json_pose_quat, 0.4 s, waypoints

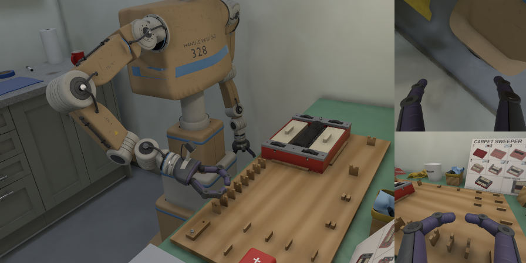R 398 -428 909, 94 19 -30, 19 -98 -1, 15, tips 0 -16 130, 0 16 130. L 47 332 463, 9 0 -100, -76 -65 -7, 126, tips 0 75 146, 0 -74 147. Base. Camera 754 -1030 1409, -53 73 -43, 83 55 -9
{"right": {"position": [0.398, -0.428, 0.909], "rotation": [0.061, -0.802, -0.075, -0.590], "gripper": 0.015, "thumb": [0.000, -0.016, 0.130], "index": [0.000, 0.016, 0.130]}, "left": {"position": [0.047, 0.332, 0.463], "rotation": [0.018, -0.906, 0.420, -0.039], "gripper": 0.126, "thumb": [0.000, 0.075, 0.146], "index": [0.000, -0.074, 0.147]}, "base": [0.000, 0.000, 0.000]}

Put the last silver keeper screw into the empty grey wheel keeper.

{"right": {"position": [0.379, -0.554, 0.898], "rotation": [-0.020, -0.809, 0.030, -0.587], "index": [0.000, 0.015, 0.130]}}
